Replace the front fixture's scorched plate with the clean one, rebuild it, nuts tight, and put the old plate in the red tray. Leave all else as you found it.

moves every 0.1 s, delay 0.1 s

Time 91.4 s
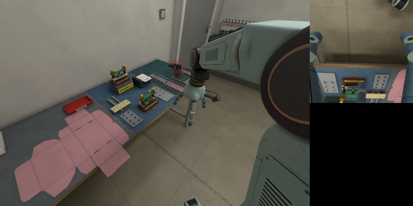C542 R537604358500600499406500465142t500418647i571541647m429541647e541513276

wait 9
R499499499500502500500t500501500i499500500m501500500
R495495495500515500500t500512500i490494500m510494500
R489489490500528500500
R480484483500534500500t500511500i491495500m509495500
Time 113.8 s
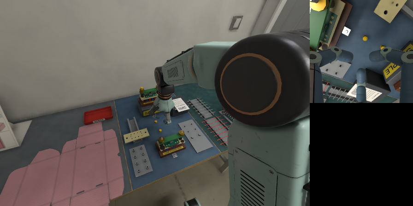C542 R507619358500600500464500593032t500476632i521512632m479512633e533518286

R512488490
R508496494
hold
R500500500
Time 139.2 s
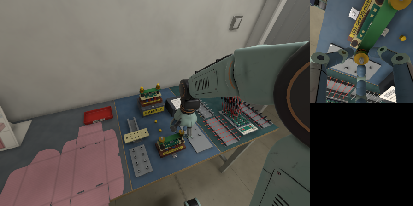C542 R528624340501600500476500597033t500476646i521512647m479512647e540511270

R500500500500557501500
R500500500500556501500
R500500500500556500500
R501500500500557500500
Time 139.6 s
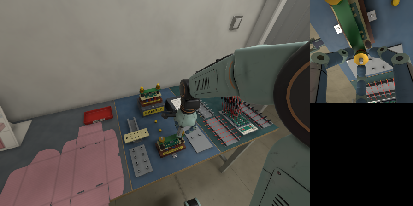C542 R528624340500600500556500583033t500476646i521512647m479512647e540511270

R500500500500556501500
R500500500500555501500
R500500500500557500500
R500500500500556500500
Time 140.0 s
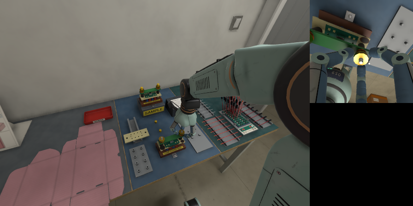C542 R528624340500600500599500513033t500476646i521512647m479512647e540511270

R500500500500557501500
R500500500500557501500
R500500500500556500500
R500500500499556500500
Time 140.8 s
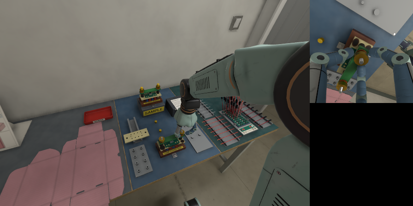C542 R528624340500600500534500406033t500476646i521512647m479512647e540511270

hold
R500500500500498500500t500504501i496497500m505497500
R500500500500497500500
R500500500500496500500t500504500i496497500m505497500
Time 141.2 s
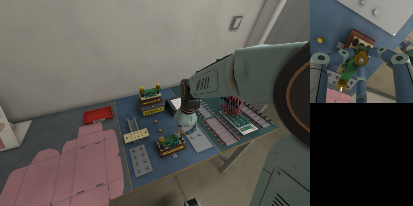C542 R528624340500600500536500407029t500477647i520511647m481511647e540511270

R500500500500495500500t500506500i495497500
R500500500500492500500t500501500i495497500m501500500
R500500500500487500500t500503499i497498499m504498498
R500500500500476500500t500506496i493495495m510495495
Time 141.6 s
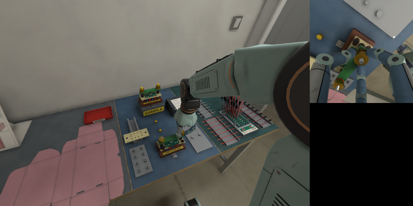C542 R528624340500600500545500411024t500480648i516510648m482510648e540511270

R500500500500464500500t500509496i491494494m513494494
R500500500500454500500
R500500500500447500500
R500499500501444500500t500509496i490494495m513494494
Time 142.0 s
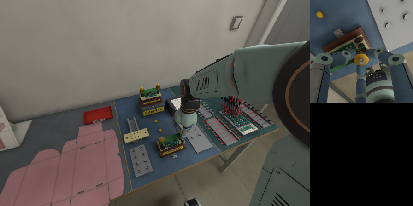C542 R528624340500600499586500450022t500480647i516509646m483509647e540511270

R500499500501444500500t500510495i488493494m514493493
R501500500500445499500t500511495i487492493m515493492
R501500500500445499500
R500499500500444500500i487493493m515493493
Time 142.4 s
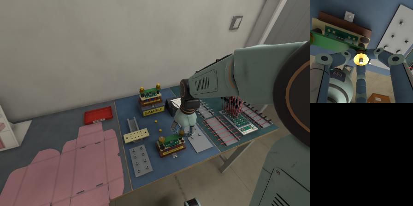C542 R528624340500600500595500530022t500480646i516509646m484509646e540511270

R500499500500443500500
R501499500500444500500
R501499500500445500500
R501500500500445499500
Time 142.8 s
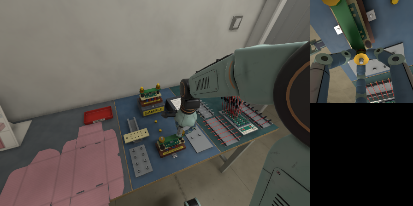C542 R528624340500600500541500591021t500481646i516509646m484509647e540511270

R500499500501444499500
R500499500500443500500
R501500501500443500500
R501500501500445499500
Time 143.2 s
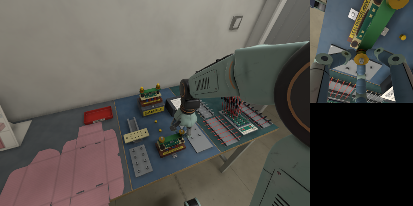C542 R528624340500600500459500591021t500481646i516509646m484509647e540511270

R500499500500445499500
R500499500500444500500
R500500500500444500500
R500500500500444500500
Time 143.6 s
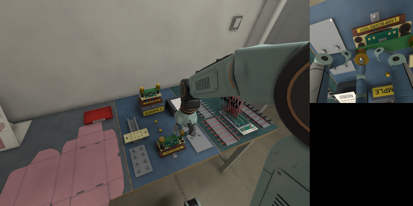C542 R528624340500600500405500531021t500481646i516509646m484509647e540511270

R500499500500445499500
R500499500501443499500
R500500500501443500500
R501500500500443500500
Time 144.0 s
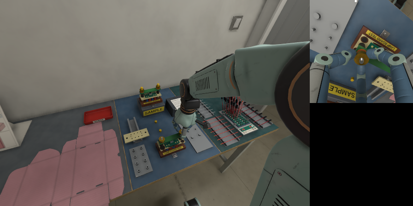C542 R528624340500600501413500451021t500481646i516509646m484509647e540511270

R500499500500443499500
R500499500500445499500
R500500500500449500500
R500500500500466500500
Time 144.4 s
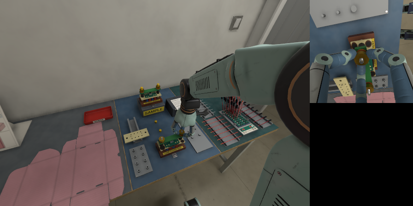C542 R528624340500600500477500403021t500481646i516509646m484509647e540511270

hold
R500499500500498500500t500509496i489493494m513494494
Rt500507497i491494495m511495495
hold
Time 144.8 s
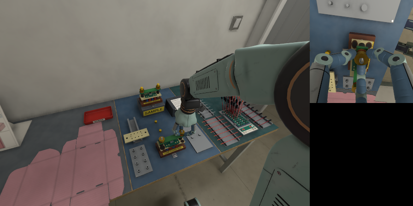C542 R528624340500600500497500400022t500481646i516509646m484509647e540511270

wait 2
R501500500500502500500t500504499i495497498m506498498
R501500500500504500500t500501500i499500500m500499500
R500500500500508500500t500498500i502501500m498501500
R500500500500513500500t500496500i504502500m497502500
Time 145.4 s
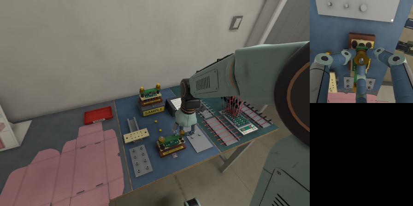C542 R528624340500600500494500400023t500480647i517509647m483510647e540511270

R500500500500524500500
R500500500500535500500
R500500500500544500500i501501500m498501500
R500500500500550500500i501501500
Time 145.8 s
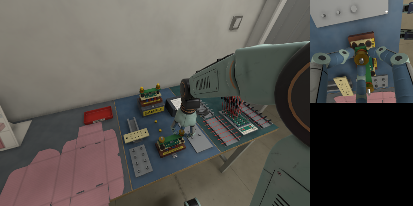C542 R528624340500600500460500408030t500476647i520511647m480511647e540511270

R500500500500552500500m499501499
R500500500500552501500
R500500500500552501500
R500500500499552500500
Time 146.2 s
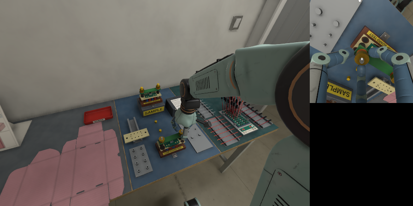C542 R528624340500600501408500461032t500476647i521512647m479512647e540511270

R500500500499552500500
R500500500500552500500
R500500500500553501500
R500500500500553501500
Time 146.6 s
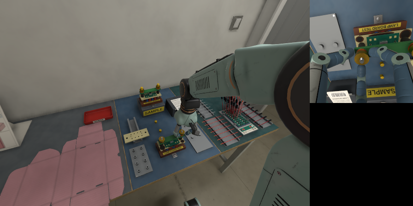C542 R528624340501600500407500538032t500476647i521512647m479512646e540511270

R500500500500554500500
R500500500500553500500
R500500500500553500500
R500500500500549501500
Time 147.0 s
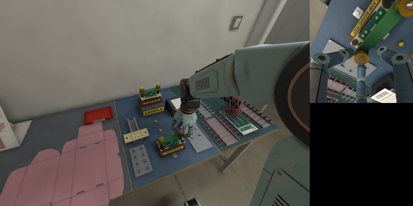C542 R528624340500600500462500592032t500476647i521512647m479512646e540511270

R500500500500530501500
R500500500500511500500
hold
hold
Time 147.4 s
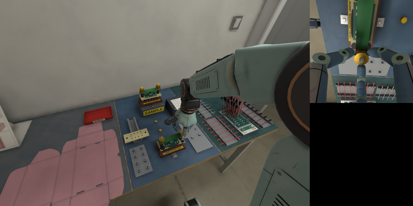C542 R528624340500600500508500600032t500476647i521512647m479512646e540511270

R500500500500498500500t500506500i496498500m504498500
R500500500500496500500
R500500500500496500500i496498500m504498500
R500500500500495500500t500500499i496498500m504497500
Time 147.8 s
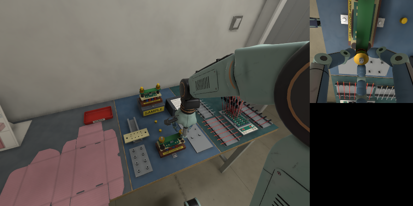C542 R528624340500600500506500600027t500479647i519511647m481511646e540511270

R500500501500492500500i498499500m504497500
R500500501500487500500t500503499m501499500
R500500500500476500500t500508497i494496497m505498497
R500500500500465500500t500512496i490494495m510497495
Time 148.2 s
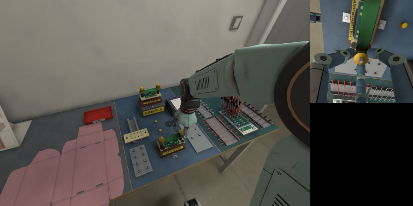C542 R528624340500600500493500600024t500479647i517510647m483509647e540511270

R500500500500456500500t500510497i491493495
R500499500500451500500
R500499501501448499500t500509496i490491494m511496495
R500499501501447499500t500510495i488490493m513495494
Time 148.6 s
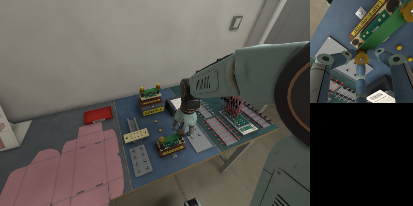C542 R528624340500600500437500577022t500482647i516511647m483509646e540511270

R500499500500448500500t500511495i487490492m514495493
R500499500500448500500
R500498500500447499500
R500498500500447499500
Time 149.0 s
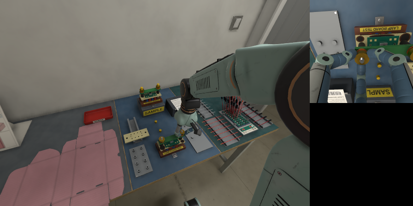C542 R528624340500600500401500511021t500482647i517510647m484509646e540511270

R500498500500447500500
R500498499500449500500
R500498499501449500500
R500498500501448500500
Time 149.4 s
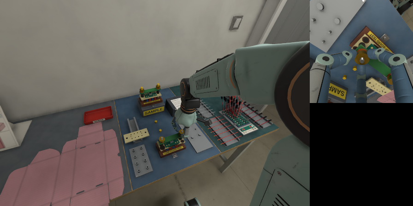C542 R528624340500600500422500437021t500482647i517510646m484509646e540511270

R501499500500448499500
R501500500500451499500
R500500499500470500500
R501500499500489500500
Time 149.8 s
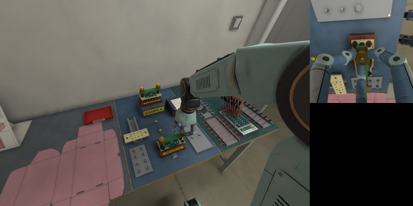C542 R528623341500600500488500401021t500482647i517510646m484509646e540511270

R501500500
hold
R501499500
R501494500
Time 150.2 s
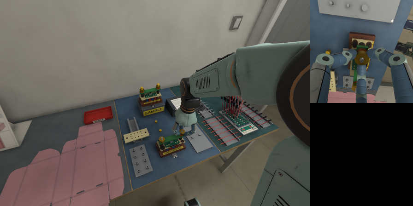C542 R528623340500600500498500400021t500482647i517510646m484509646e540511270

R501489500
R501482499
R502477500500504500500
R509478500500521500500
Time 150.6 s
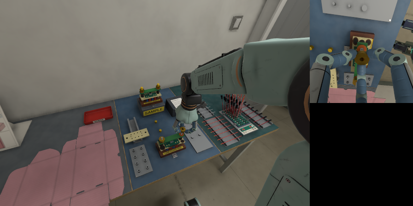C542 R528617340500600500497500400021t500482647i517510646m485509646e541510267

R518482501500538500500
R528490501500546500500m513496494
R534496502500548500500
R537499502500549501500
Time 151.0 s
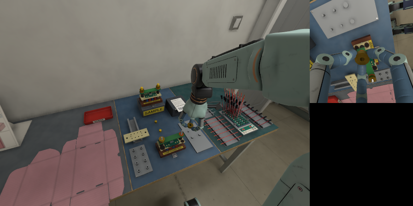C542 R538611341500600501444500417021t500482647i517510646m485510646e541509263

R537502502500548500500
R535509501499547500500
R533517501499548500500
R526525502500548500500
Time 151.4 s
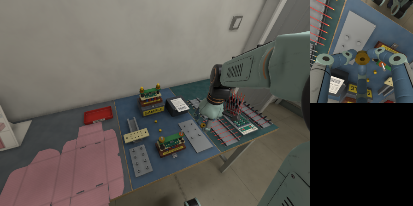C542 R553614342499600500403499475021t500482646i518510646m485510646e542510265

R520530501500549499500
R515534501500548499500m512494494
R511536501500548500500
R507537501500549500500
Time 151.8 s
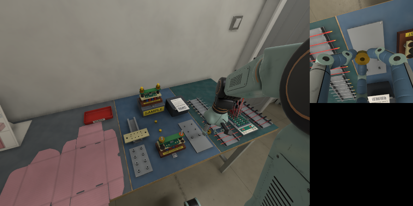C542 R561627342500600500411500546021t500482647i518510646m485510646e544512273

R504536500500547500500
R502530500500539500500
R501522499500529500500
R500511499501516500500
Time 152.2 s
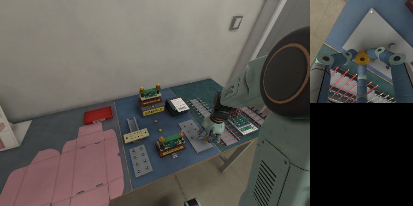C542 R563641342500600499455501589021t500482647i518510646m485510646e546516283

R500502500501505500500
Ri485492492m511494494
hold
R500500500
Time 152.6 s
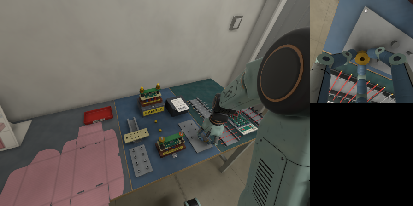C542 R563643342500600500464500593021t500482647i517510646m485510646e546516285

R499502499
R499504499
R500506499
R500508499
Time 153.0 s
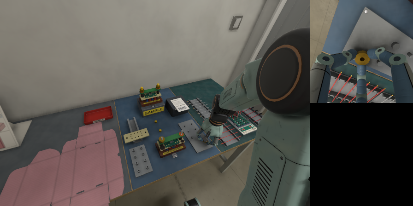C542 R563644342500600500463500593021t500482647i517510646m485510646e547517285

R500506500
R500502500
hold
hold
